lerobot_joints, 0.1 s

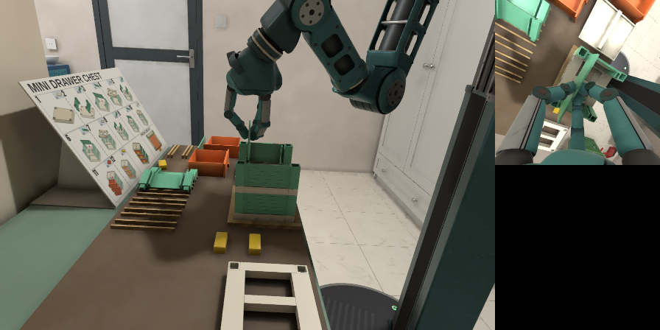R joints -56 11 118 -31 -97 -165, 349 241 186, 9 -23 -97, -93 -38 0, 0, tips 0 -11 152, 5 3 151, -6 3 151. Torso joints 737. Base. Camera 138 769 345, 35 -86 -38, -92 -40 5
{"j1.pos": -55.7, "j2.pos": 10.6, "j3.pos": 118.4, "j4.pos": -31.1, "j5.pos": -97.4, "j6.pos": -164.6, "grip.pos": 0, "thumb_x.pos": 0.0, "thumb_y.pos": -10.7, "thumb_z.pos": 152.1, "index_x.pos": 5.3, "index_y.pos": 3.1, "index_z.pos": 151.3, "middle_x.pos": -5.5, "middle_y.pos": 3.2, "middle_z.pos": 150.7, "t1.pos": 737.2, "forward.pos": 0.0, "left.pos": 0.0, "turn_left.pos": 0.0}

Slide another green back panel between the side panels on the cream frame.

{"j1.pos": -55.8, "j2.pos": 10.4, "j3.pos": 118.4, "j4.pos": -31.2, "j5.pos": -97.2, "j6.pos": -164.1, "grip.pos": 20, "thumb_x.pos": 0.0, "thumb_y.pos": 15.5, "thumb_z.pos": 134.8, "index_x.pos": -22.8, "index_y.pos": -13.4, "index_z.pos": 125.6, "middle_x.pos": 23.0, "middle_y.pos": -13.5, "middle_z.pos": 125.9, "t1.pos": 737.2, "forward.pos": 0.2, "left.pos": 0.0, "turn_left.pos": 0.0}
